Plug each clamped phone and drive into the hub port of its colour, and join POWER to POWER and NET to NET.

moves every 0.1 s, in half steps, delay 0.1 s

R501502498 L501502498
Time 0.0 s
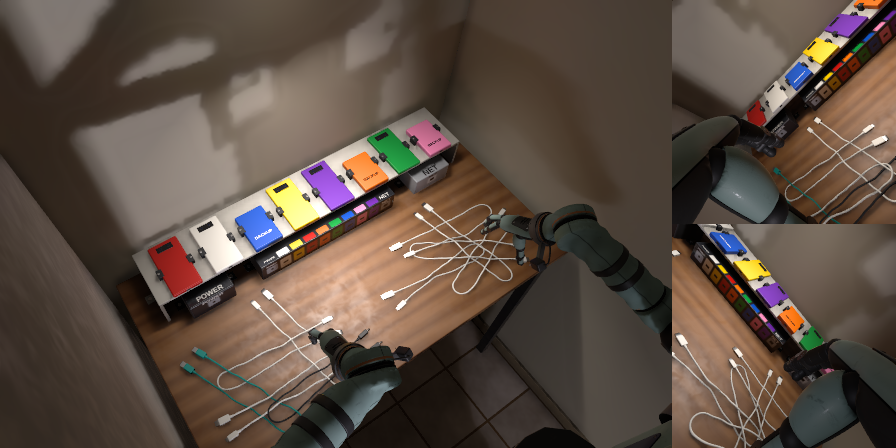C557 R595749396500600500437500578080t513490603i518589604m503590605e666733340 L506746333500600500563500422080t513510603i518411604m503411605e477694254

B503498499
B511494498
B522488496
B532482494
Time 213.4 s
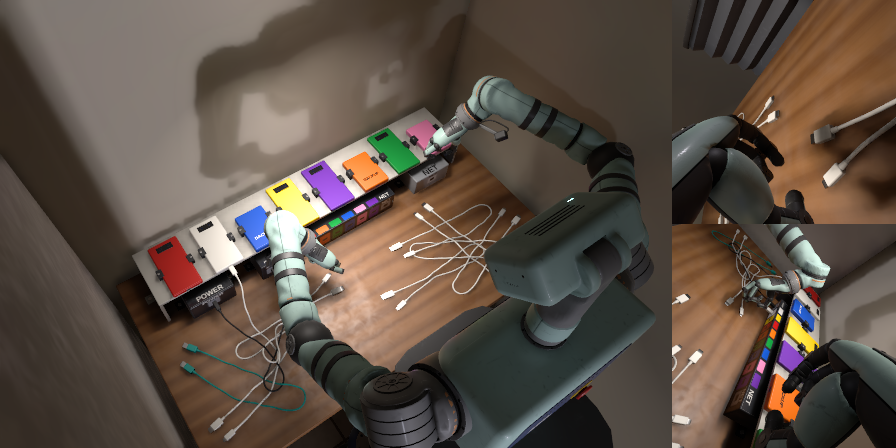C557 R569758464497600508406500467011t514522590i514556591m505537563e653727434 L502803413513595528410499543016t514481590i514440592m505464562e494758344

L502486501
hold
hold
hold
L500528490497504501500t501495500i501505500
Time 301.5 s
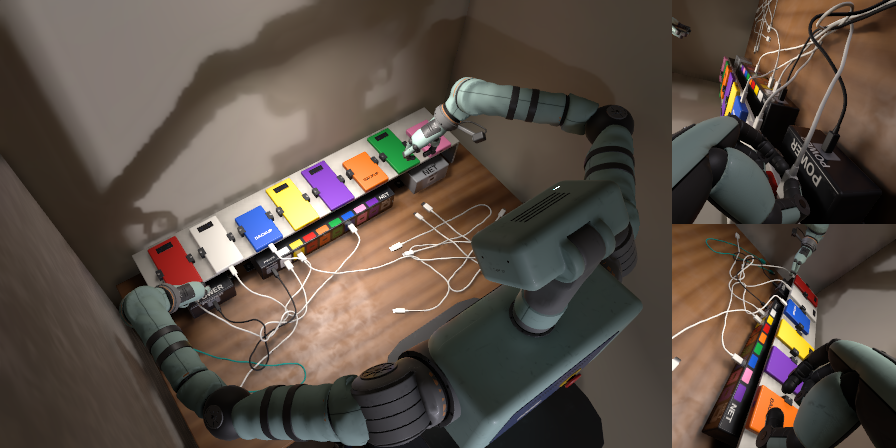C557 R557757463497600509406500467009t515524590i514555591m505537563e646708443 L425794386480592535415502447002t516472591i515451591m505463553e461747308

Li501512492
hold
hold
hold
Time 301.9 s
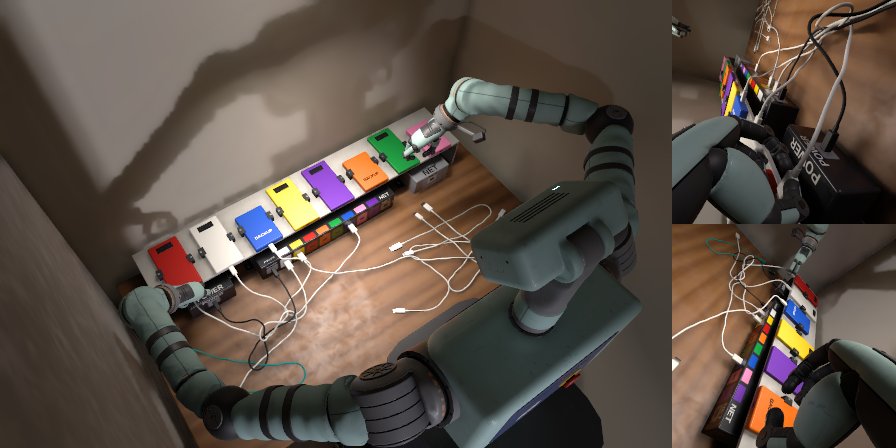C557 R557757463497600509406500467009t515524590i514555591m505537563e646708443 L424794386480592535415502447002t515472591i518452592m505463553e461747308

hold
hold
hold
hold
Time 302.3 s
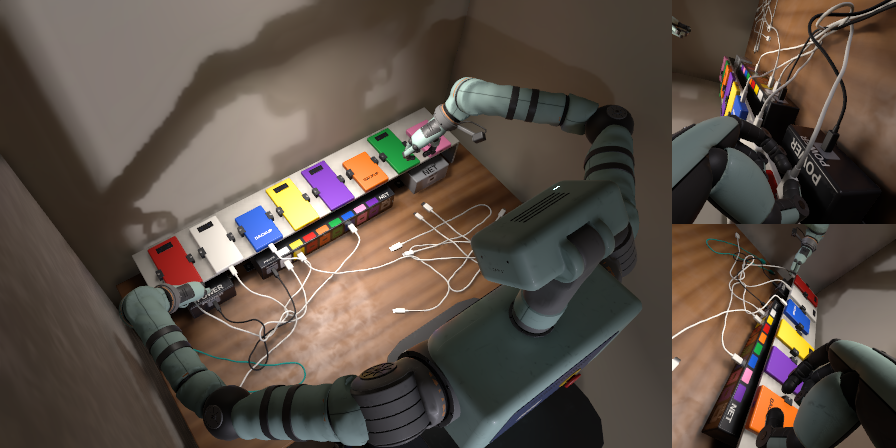C557 R557757463497600509406500467009t515524590i514555591m505537563e646708443 L424794386480592535415502447002t515472591i517452591m505463553e461747308

L501500503501502498500t502484491i501514491
L499500504501504498500t503481489i502516489
L499500504501506498500i502516488
L498500503501508498500
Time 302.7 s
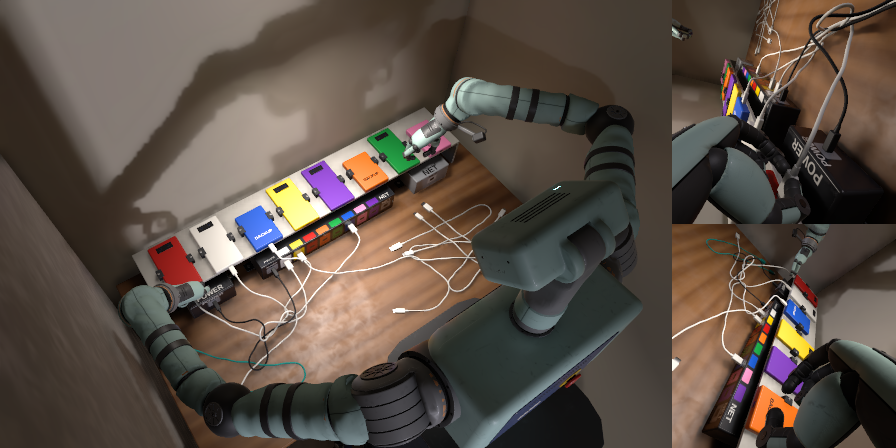C557 R557757463497600509406500467009t515524590i514555591m505537563e646708443 L424794386482592536414503448002t517472591i515451591m505463553e461746309

L498502503502508497500
L498502503502506497500
L498502503501506498500
L498500503501506498500
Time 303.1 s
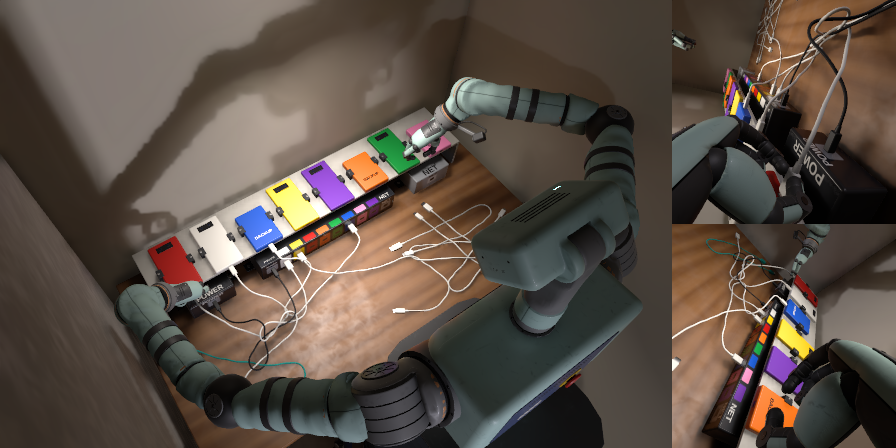C557 R557757463497600509406500467009t515524590i514555591m505537563e646708443 L424794387486592538412506453002t518472591i515451591m505463553e460745313

L498500503
L497502505t498481488
L495502507
hold
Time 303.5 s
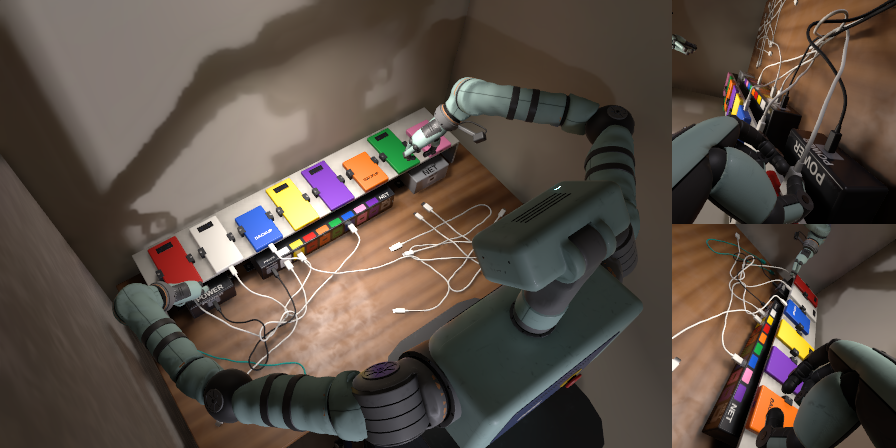C557 R557757462497600509406500467009t515524590i514555591m505537563e646708443 L424794387487592538411506455002t519472591i515451591m505463553e460744315

L497502505
hold
hold
hold
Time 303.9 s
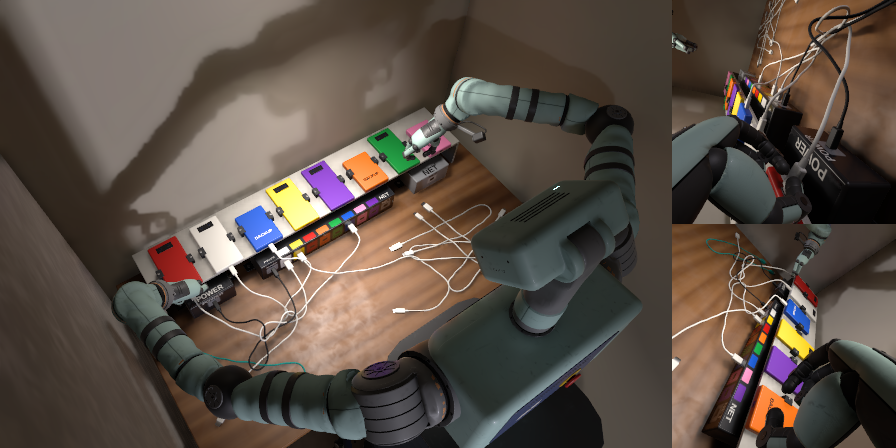C557 R557757463497600509406500467009t515524590i514555591m505537563e646708443 L423793388487592538411506455002t518472591i515451591m505463553e460744316

hold
hold
hold
hold
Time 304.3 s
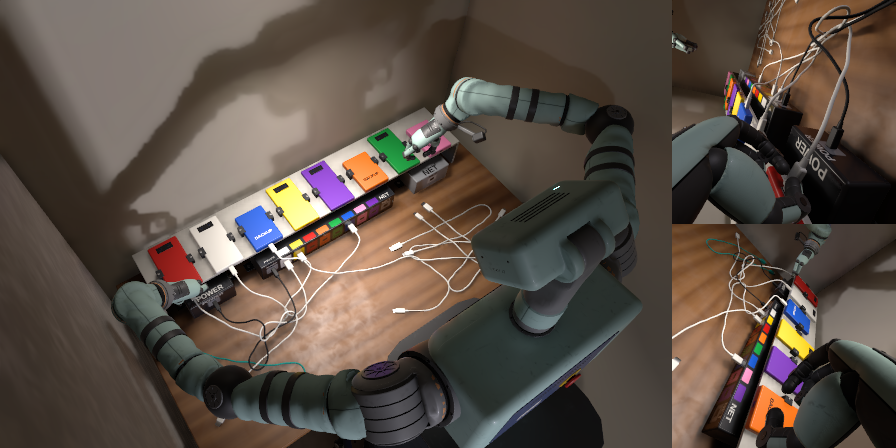C557 R557757463497600509406500467009t515524590i514555591m505537563e646708443 L423793388487592538411506455002t517471591i515451592m505463553e460744316

hold
L509502487498498506500
L521502469495496511500t499482488i504517488
L541502443496496509500
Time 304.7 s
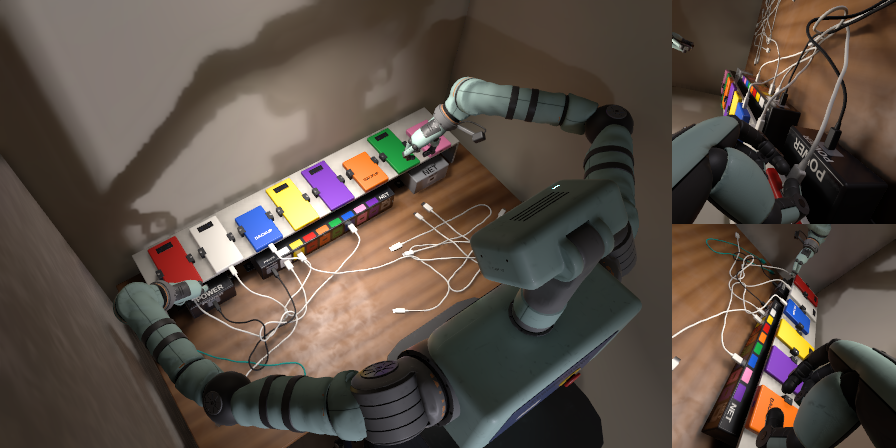C557 R557758463497600508406500467009t515524590i514555591m505537563e646708443 L424794386484592537411503454002t515471591i515451592m505463553e460745314

L553502425501492506500
L554514425503480502500t503486492i503513493
L544526438506470502500t499502503i499498504m500501510
L525520466504478501500t500499503i500501503
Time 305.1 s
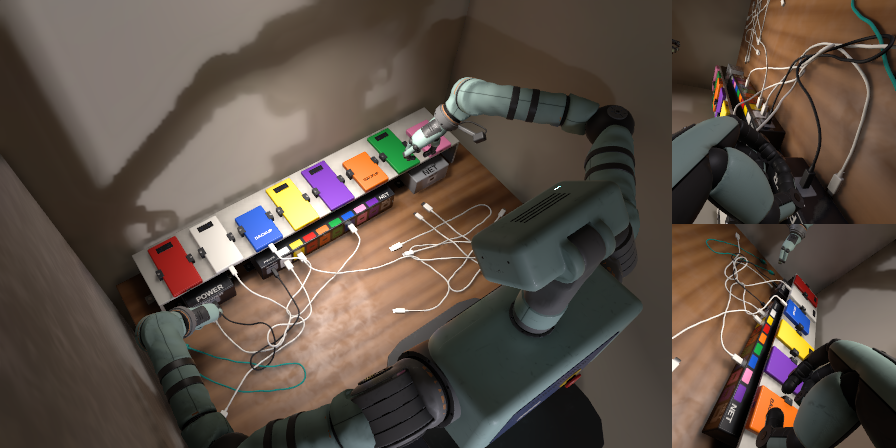C557 R557757462497600509406500467009t515524590i514555591m505537563e647708443 L434795371475591534418499443000t515466589i516457589m505463553e464750289

Lt500500501i500499501m500500508
Lt501492495i501508495m500499501
L500502500500500500500t502487491i502512491m500500497
Lt501491495i500508495
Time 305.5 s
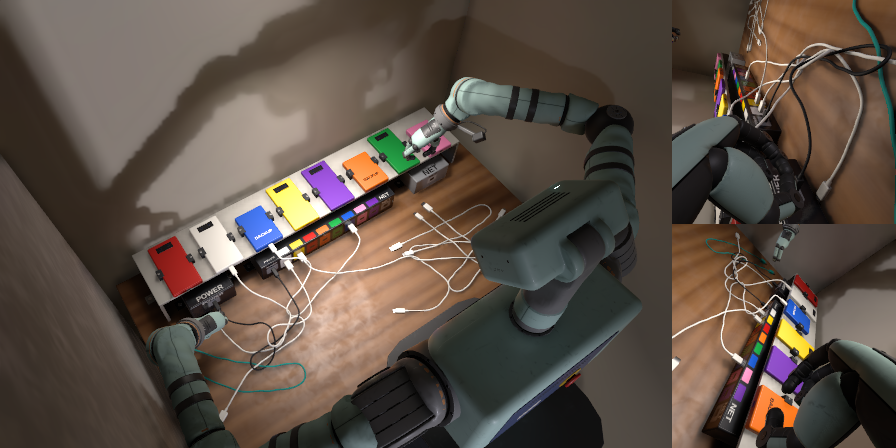C557 R557758463497600509406500467009t515524590i514555591m505537563e646708443 L436797369473590534422499438000t515465590i518458591m505463561e467751281

L511502502500502500500t501494497i499505497m500500499
L519504511498508499500t501502499i499498499m500500501
L521520515497518498500t500509501i498491501m500500503
L521542515495530494500t500510501i498488501
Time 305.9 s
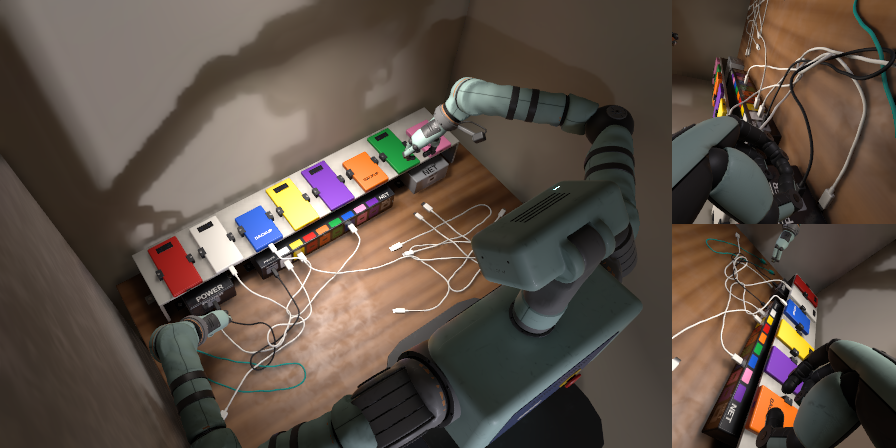C557 R557757463497600509406500467009t515524590i514555591m505537563e646708443 L438798371475591534419499442000t514466589i517457590m505464560e467752282

L517556511493530495500
L509560504494520498500i499495501
L504550501497512498500
L503534499t501500500i499501500
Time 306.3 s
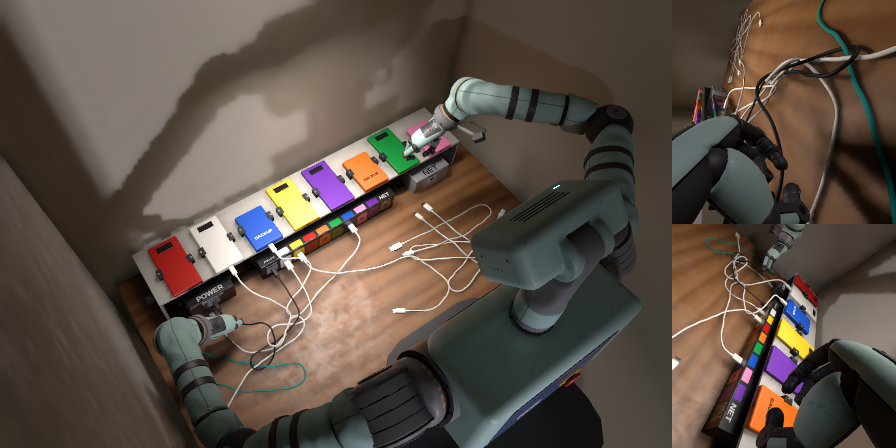C557 R557758463497600509406500467009t515524590i514555591m505537563e646708443 L442810373484593534409500458007t514475591i515446592m505464562e467755292

L502518497
hold
L501502498
hold
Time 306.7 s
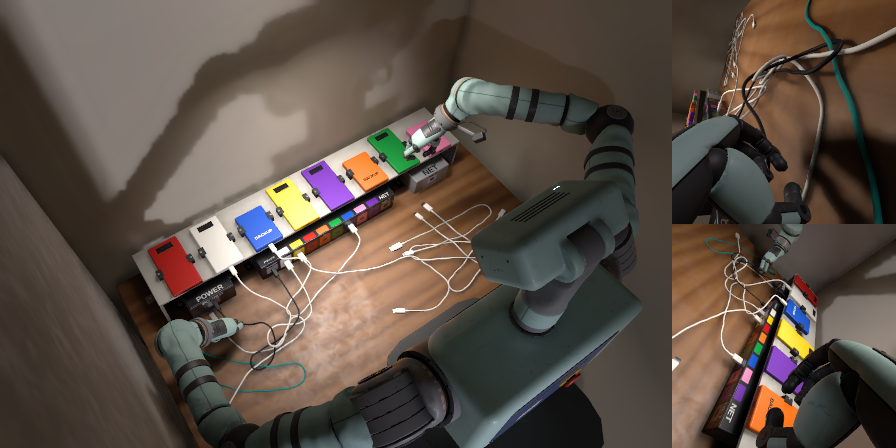C557 R557757463497600509406500467009t515524590i514555591m505537563e646708443 L442813373485593534409500459007t515475591i515447592m505464562e468757294

hold
L500508500
L501520498
L501524498
L501522498
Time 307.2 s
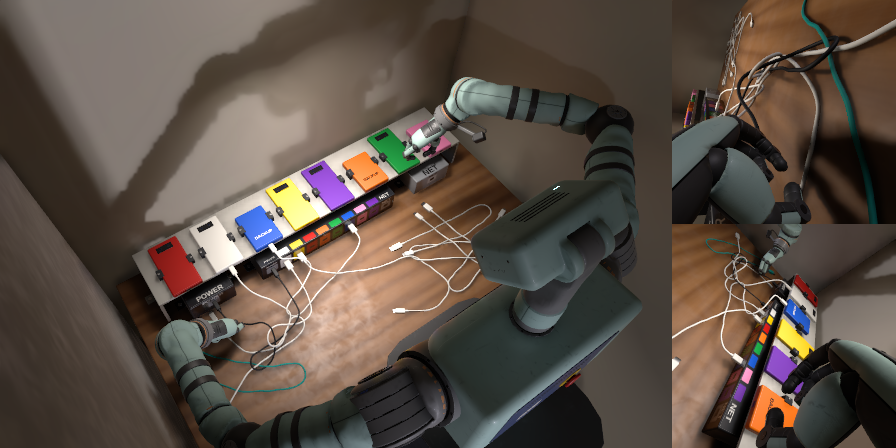C557 R557757463497600509406500467009t515524590i514555591m505537563e646708443 L442815373485593534409500459007t515475591i515447592m505464562e469758295

L501516498
L500512500
hold
L501508498
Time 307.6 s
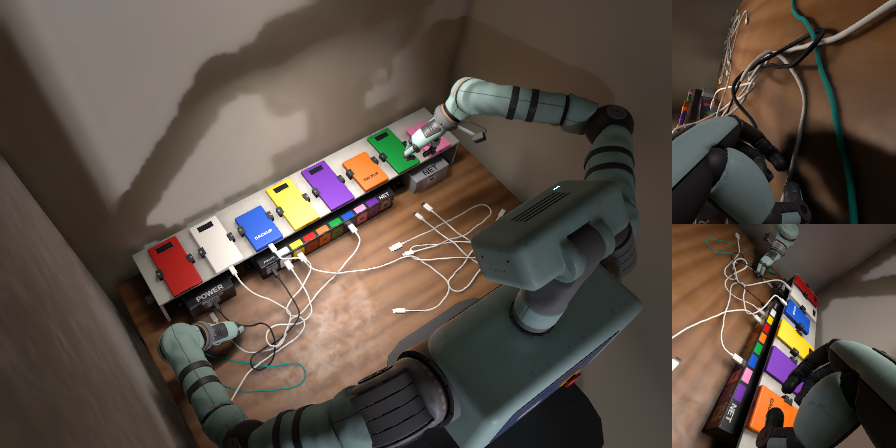C557 R557757463497600509406500467009t515524590i514555591m505537563e646708443 L442818373485593534409500459006t515475590i515447591m505464562e469759297

Li500500501m500499501
Lt500500501
hold
Lt500496501i501504501
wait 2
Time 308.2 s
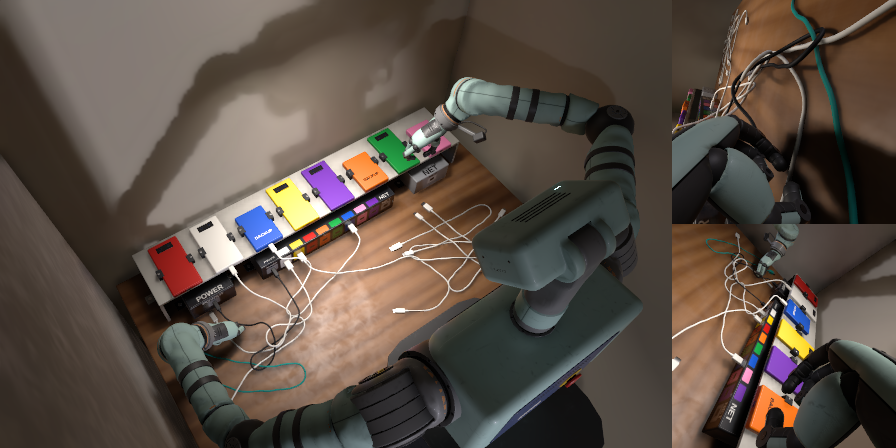C557 R557757463497600509406500467009t515524590i514555591m505537563e646708443 L442818373485593534409500459006t515474590i515447591m505463563e469759297

Lt500497500i500504500m500500499
Li500504501
Lt500498500i500504501
Lt500497500i500504501
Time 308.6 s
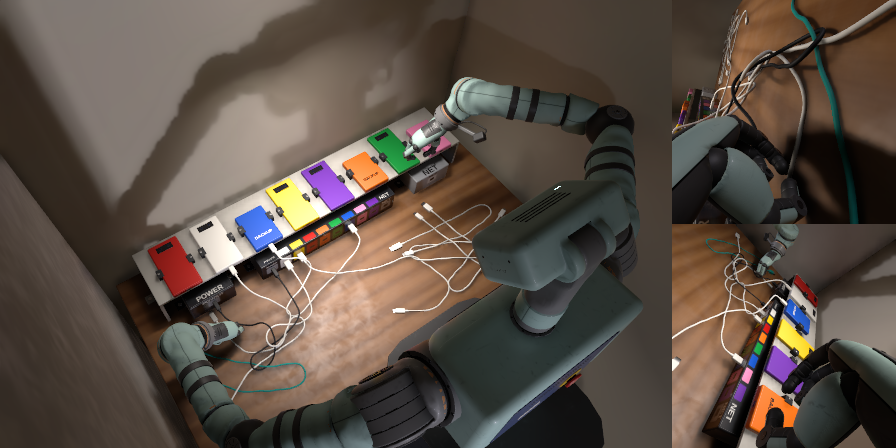C557 R557757463497600509406500467009t515524590i514555591m505537563e646708443 L442818373485593534409500459000t514470590i516452591m505463562e469759297

Li500504500
Lt501496500i501504500
Lt501496500
Lt501496500i500504500
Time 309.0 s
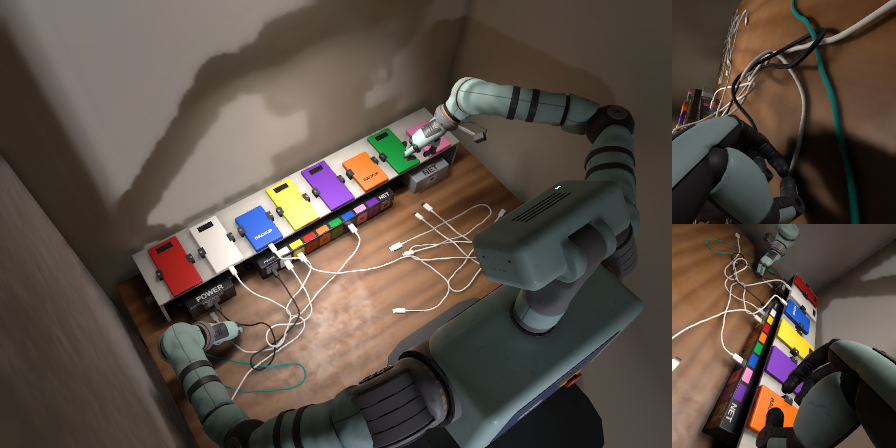C557 R557757463497600509406500467009t515524590i514555591m505537563e646708443 L442818373485593534409500459000t514468590i516455591m505463562e469759297

Lt501499499i500501500
Lt502495497i501505498m500500499
Lt502490494i502508495m500500497
Lt503488494i502510495
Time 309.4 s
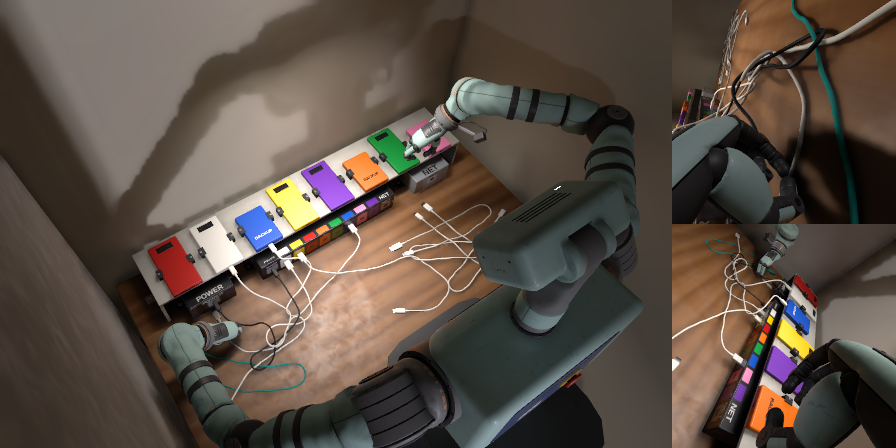C557 R557757463497600509406500467009t515524590i514555591m505537563e646708443 L442818373485593534409500459000t514468591i516456591m505463562e469759297

Lt502489494m500500497
L502502497m500500497
L503496495500498500500
L510490485500490500500m500500497
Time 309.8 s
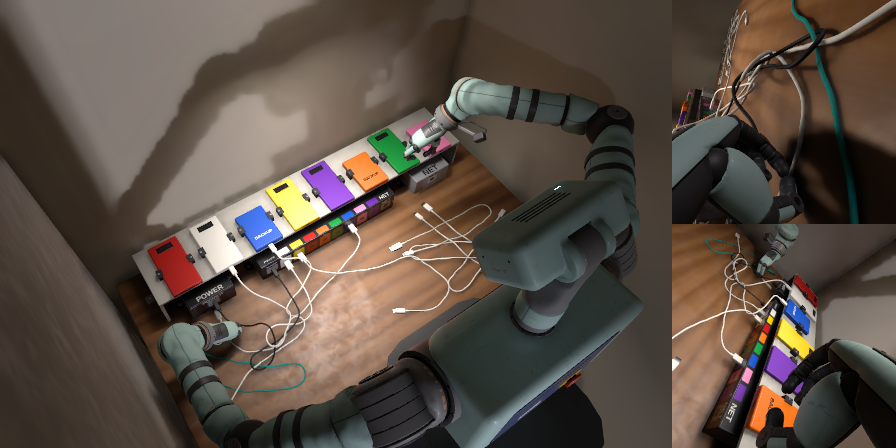C557 R557757463497600509406500467009t515524590i514555591m505537563e646708443 L442818373485593534409500459000t514468591i516456591m505463558e469759296

L521486473500482500500t502490495i502508496
L526490465502480501500t502491495i501507496m500500498
L530498463502478501500m500500498
L528502466500478500500m500500498
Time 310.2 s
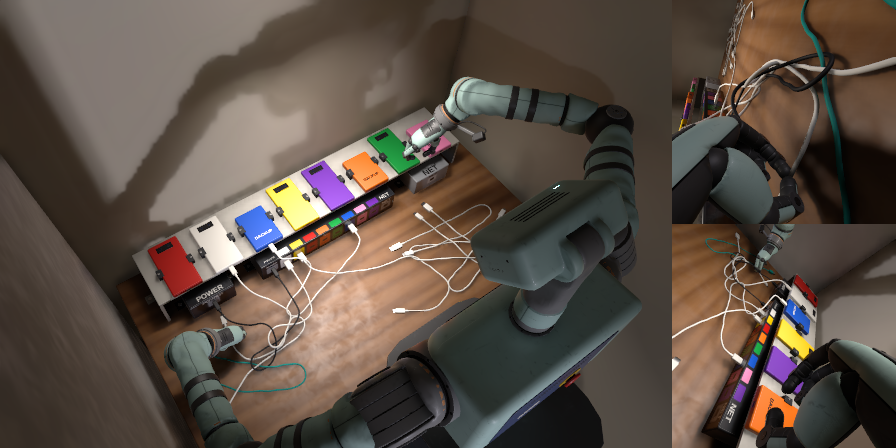C557 R557757463497600509406500467009t515524590i514555591m505537563e646708443 L446816367481593532414500449000t514468591i516456592m506463555e472759285

L526506469500480500500t501494497i500505498m500500498
L519510476501486498500m500499498
L510510485501492498500
L505510493i501505497
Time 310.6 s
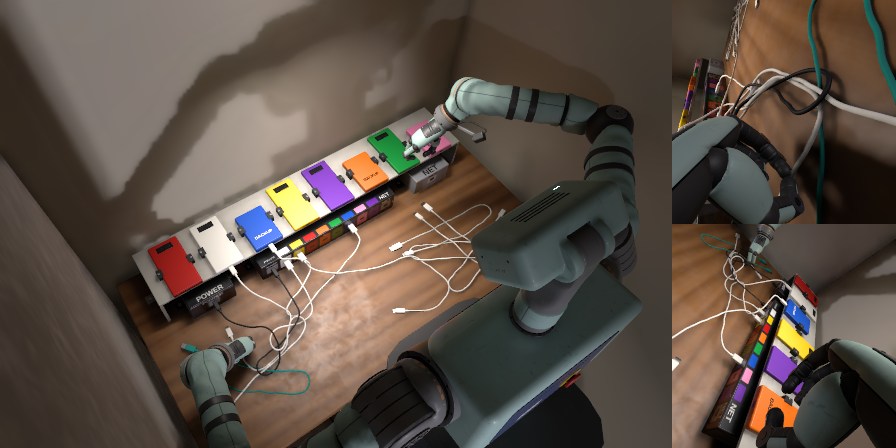C557 R557757463497600509406500467009t515524590i514555591m505537563e646708443 L451817361476593529423500436000t514468591i516456592m506463553e476759275

hold
hold
hold
hold
Li501504497m500500501
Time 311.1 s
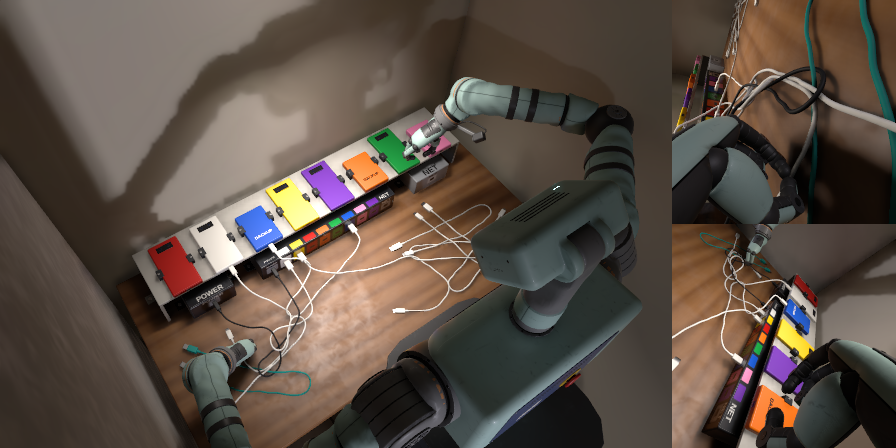C557 R557757463497600509406500467009t515524590i514555591m505537563e646708443 L451818360476593529424500435000t514468591i516457592m506462552e477760274

Lt501498498i500499499m500502503
Lt501504499i499492500m500501506
Lt501508500i499489500
Lt501509500i499489500m500500504
Lt500506500i499494500m500500505
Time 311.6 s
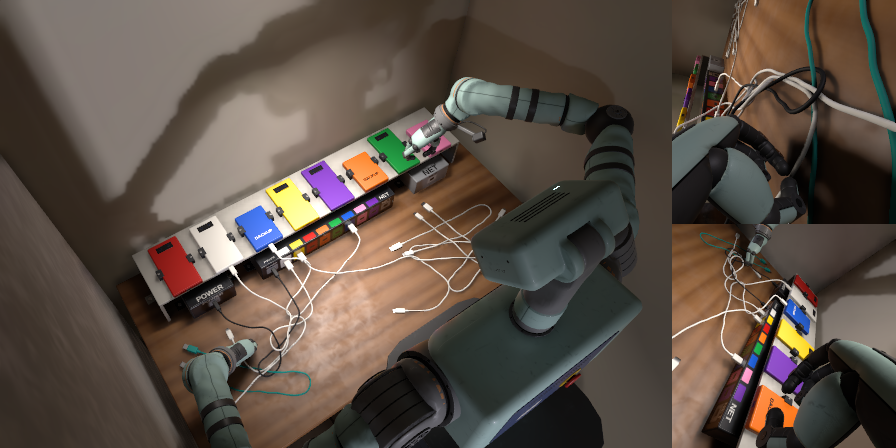C557 R557757463497600509406500467009t515524590i514555591m505537563e646708443 L451818360476593529424500435002t514471590i515450591m506463557e477760274

Lt500502500
hold
L501500498
L501498498
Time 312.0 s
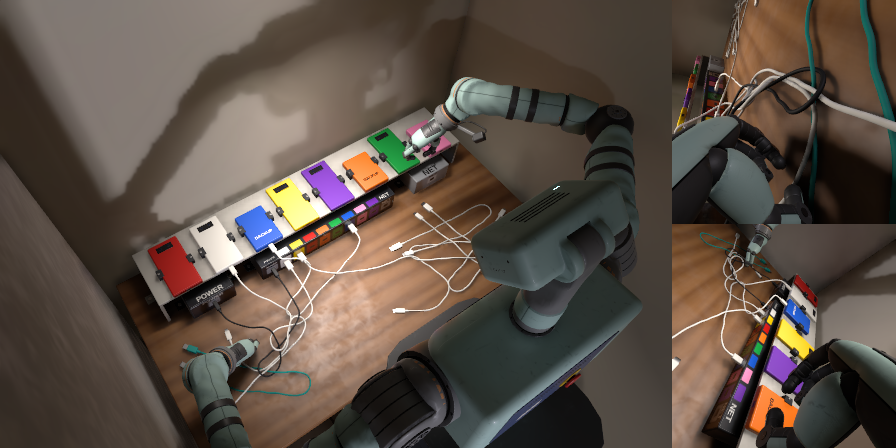C557 R557757463497600509406500467009t515524590i514555591m505537563e646708443 L451818360476593529424500435010t514476591i514444591m506463562e477760274

L503492499
L504478501
L508458503
L517438511
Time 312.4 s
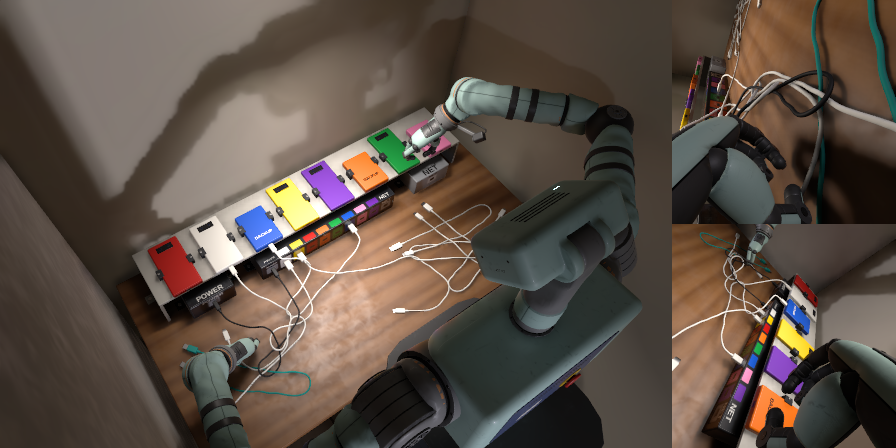C557 R557757463497600509406500467009t515524590i514555591m505537563e646708443 L451815360476593529424500435010t514476591i514444591m506463562e476758273

L521432515
L521450512
L514470507
hold
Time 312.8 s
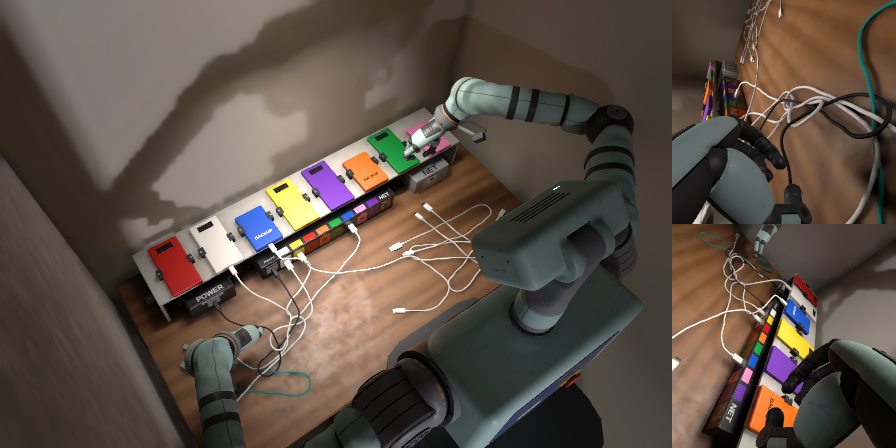C557 R557757463497600509406500467009t515524590i514555591m505537563e646708443 L455802363476593528424500435010t514476591i514444591m506463562e473753271

hold
L499500509498504499500
L491498520497508498500
L463494523497510498500
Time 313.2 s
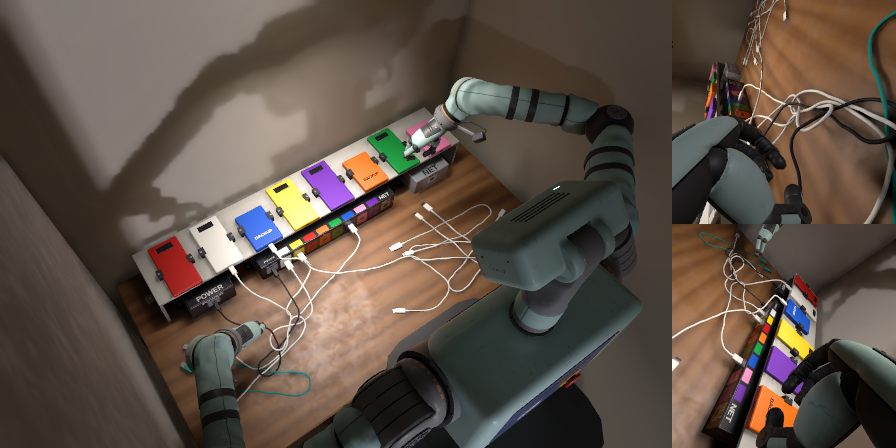C557 R557757463497600509406500467009t515524590i514555591m505537563e646708443 L456800364477593528423500436010t515476591i514444591m506463562e471752272

L434492523497510498500
L428494521495510497500
L434498518495510497500
L456506511497508498500
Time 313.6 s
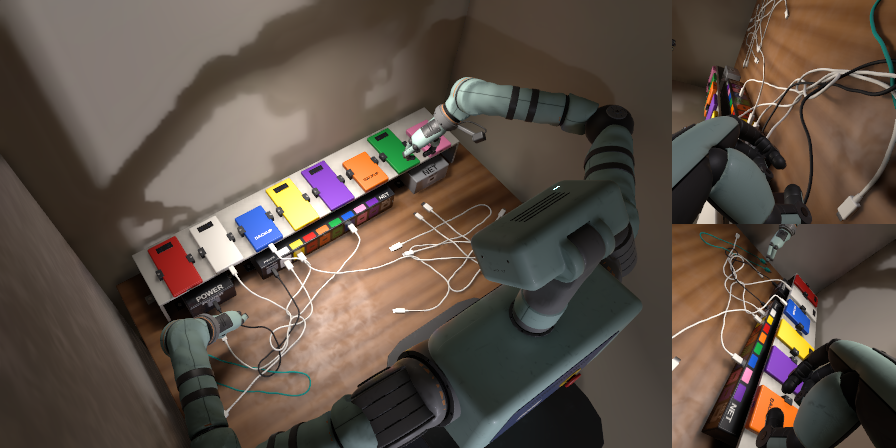C557 R557757463497600509406500467009t515524590i514555591m505537563e646708443 L444799370481594527418500443010t515476591i514444591m506463562e465750283

L481514504497506501500
L496512499
hold
hold
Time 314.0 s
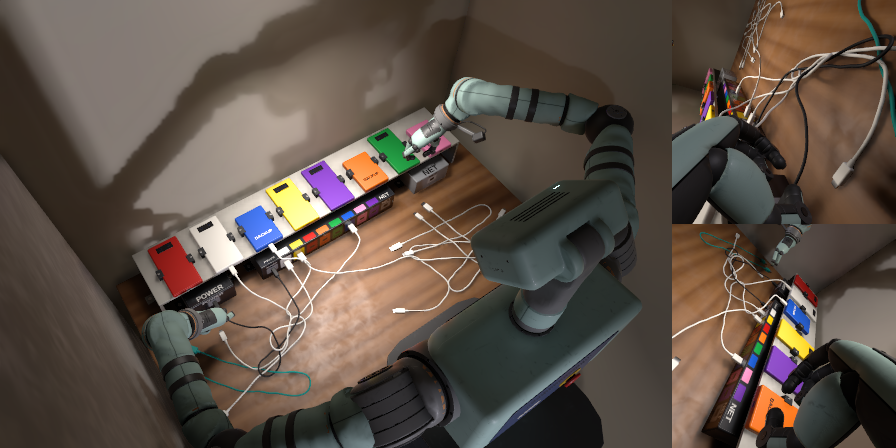C557 R557757463497600509406500467009t515524590i514555591m505537563e646708443 L438800371484595526415500447010t515476591i514444591m506463562e463749290

hold
L507530497500502500500t500502500i500499500
L513560495498506499500
L513568495498506499500
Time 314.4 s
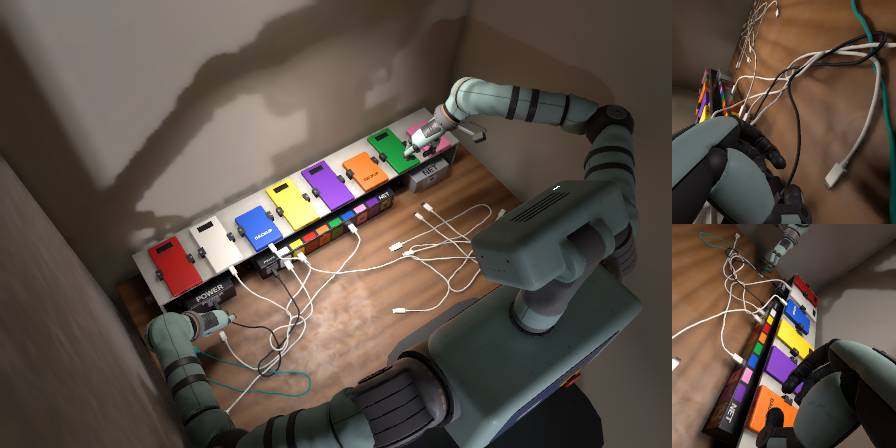C557 R557757463497600509406500467009t515524590i514555591m505537563e646708443 L439805371484595526415500448011t514477591i514444591m506463562e464751291

L512564496500504500500
L509548497
L505530496
L502518497
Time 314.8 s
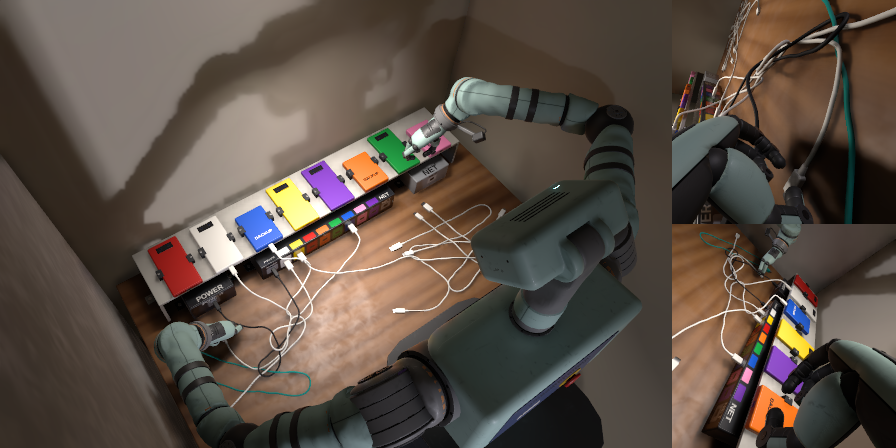C557 R557757463497600509406500467009t515524590i514555591m505537563e646708443 L441817370485595526413500450012t514478591i514443591m506463562e468756294

L501512498
hold
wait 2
Lt500495500i500504501
hold
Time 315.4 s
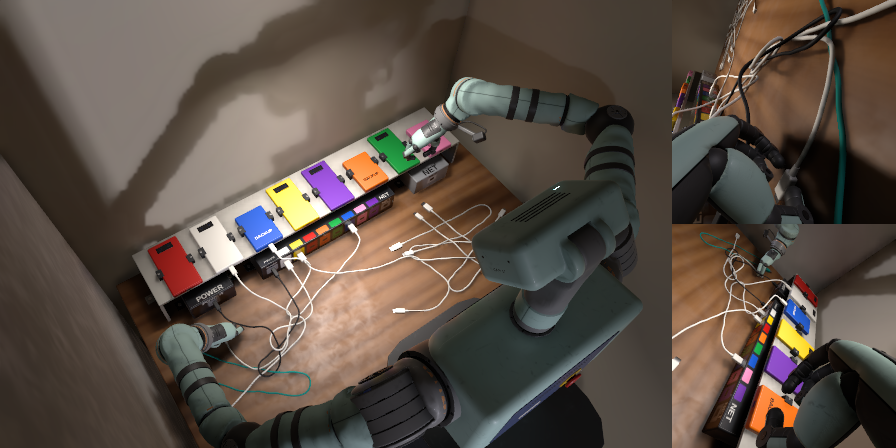C557 R557757463497600509406500467009t515524590i514555591m505537563e646708443 L441818370485595526413500450012t514478590i514444591m506463562e468757295

hold
Li500504500
Li500504500
L499506497t500499500i500504501
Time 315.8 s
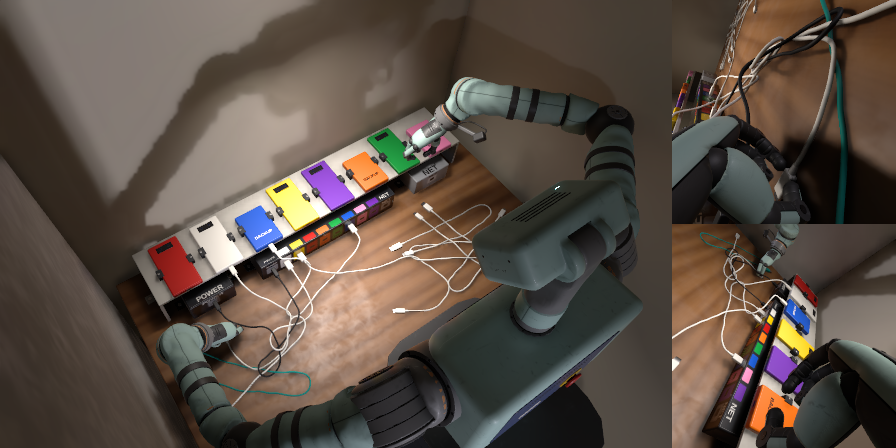C557 R557757463497600509406500467009t515524590i514555591m505537563e646708443 L441818370485595526413500450006t514474590i515447591m506463562e468757295

L499506497t500498500i500504501
Lt500502500i500499500
Lt501496498i501504498m500500499
Lt502491496i502509496m500500497
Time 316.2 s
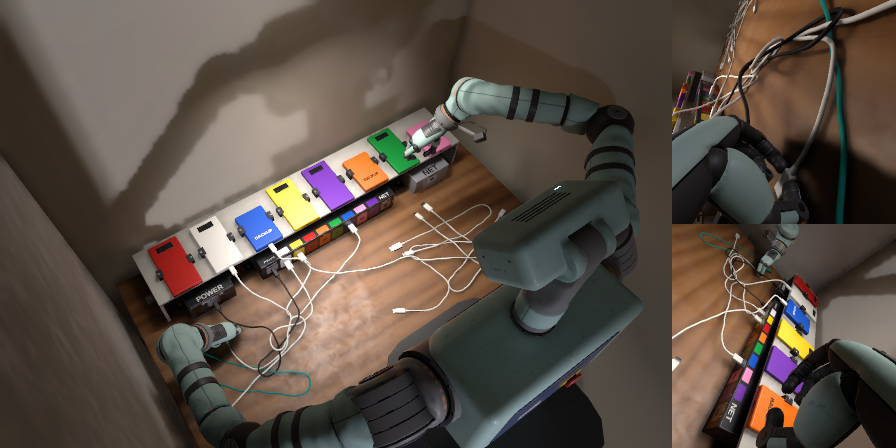C557 R557757463497600509406500467009t515524590i514555591m505537563e646708443 L441818370485595526413500450004t514473590i515450591m506463562e468757295

Lt502487494i502512494
Li502511495m500500497
L499502497m500500497
L499498497
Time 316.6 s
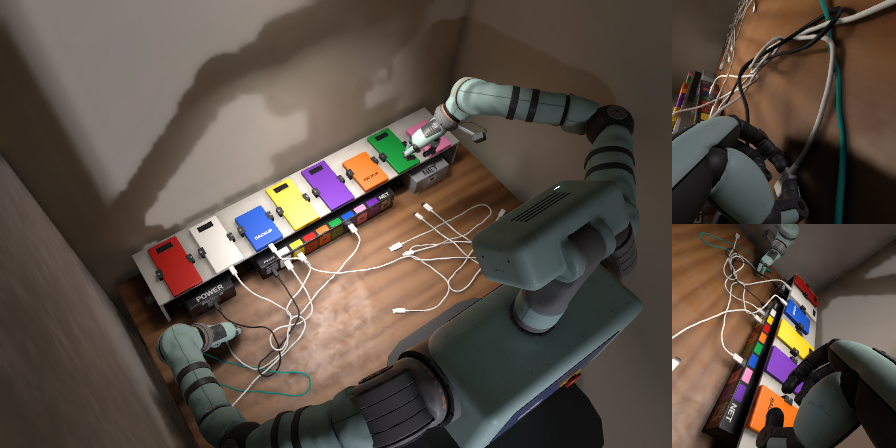C557 R557757463497600509406500467009t515524590i514555591m505537563e646708443 L441818370485595526413500450002t515472590i517451590m506463559e468757295

L501488498m500500497
L501474498t501491496
L501476498t501495498i498506497m500500498
L503488499t501496498i497505497m500500498
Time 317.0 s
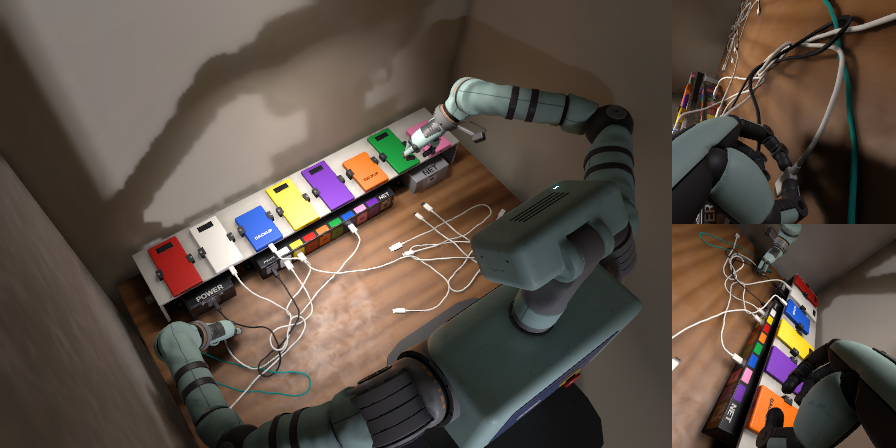C557 R557757463497600509406500467009t515524590i514555591m505537563e646708443 L441815370485595526413500450002t515472590i519451591m506463556e467756294

Lm500500498
Li499505498
Li501504498m500499498
hold
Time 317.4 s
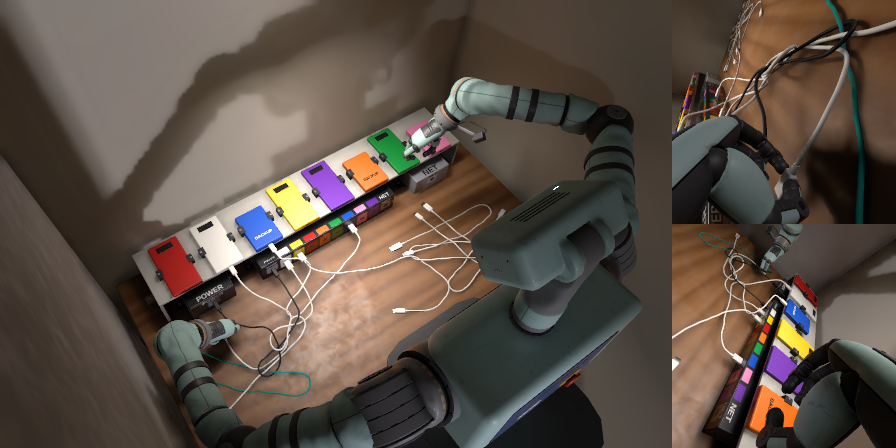C557 R557757463497600509406500467009t515524590i514555591m505537563e646708443 L441814370485595526413500450003t515472590i515451591m506463553e467755293

hold
Lt501494498i501506498
hold
hold
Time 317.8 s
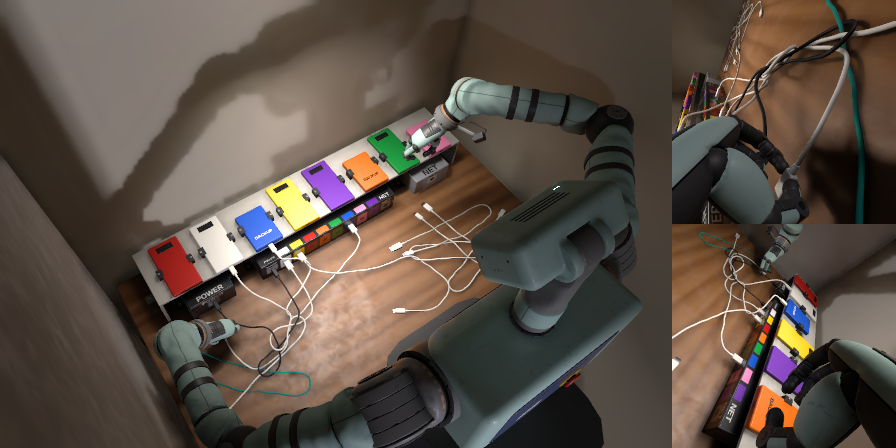C557 R557757463497600509406500467009t515524590i514555591m505537563e646708443 L441814370485595526413500450003t515472590i516451591m506462552e467755293

hold
L500486500
L499466502
L491446513500496500500
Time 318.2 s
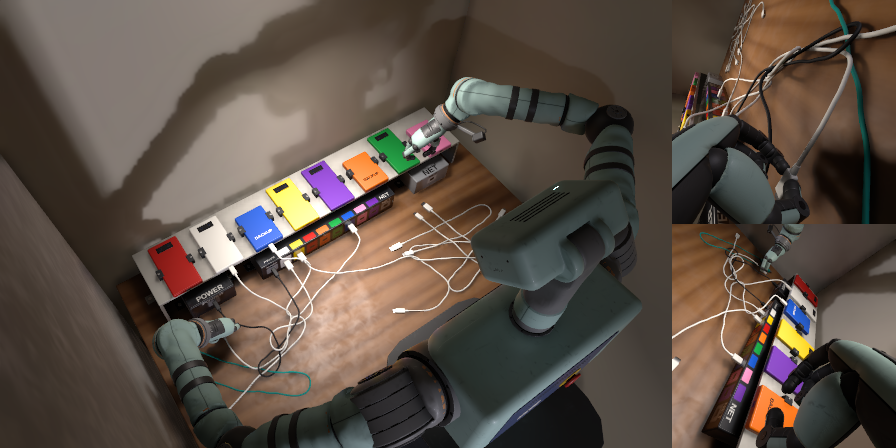C557 R557757463497600509406500467009t515524590i514555591m505537563e646708443 L441811371485595526413500450003t515472590i516452592m506462552e467755293

L482430526500494500500
L478432536502492501500
L476444539502492501500
L479470531502494501500
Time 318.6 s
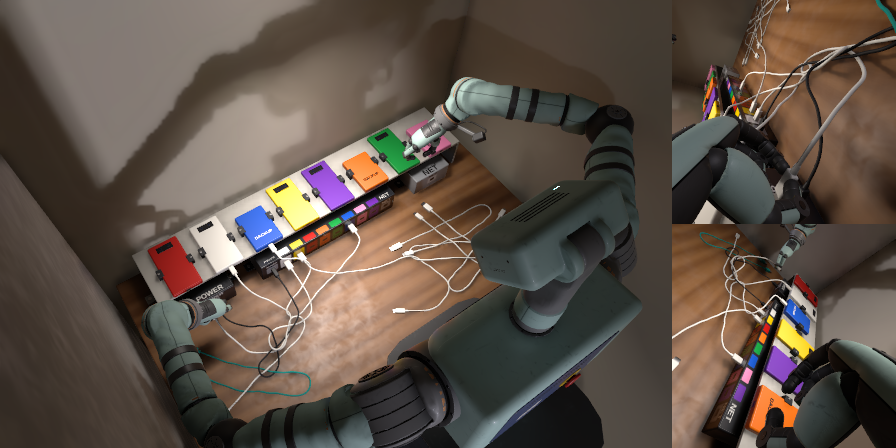C557 R557757463497600509406500467009t515524590i514555591m505537563e646708443 L436797377483595525416500446003t515472590i516451592m506462552e462749295

L485494521
L493502510
L499500502
hold
